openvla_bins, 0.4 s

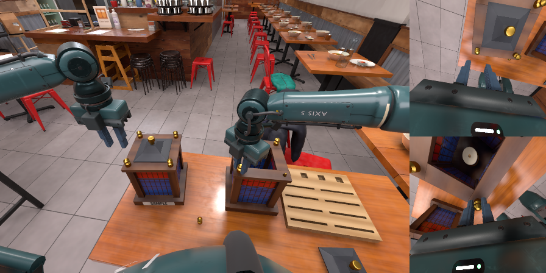R 107 91 503, 0 75 66, 62 52 -59, 17. L -240 16 458, 0 75 66, 99 7 -8, 32. Base. Camera 634, 0 -75 -66

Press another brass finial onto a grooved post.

128 134 134 128 128 128 0 128 128 128 128 128 128 74 128 128 128
